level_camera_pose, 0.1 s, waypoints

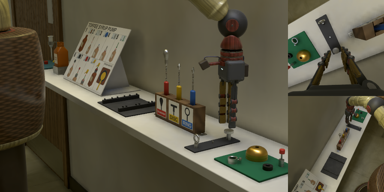R 247 412 1305, 0 100 0, -15 0 99, 38. Camera 482, 0 25 97, 100 1 0
R562603576500600500485500599038

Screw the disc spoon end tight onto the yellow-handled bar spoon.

R562610576500600500485500599038
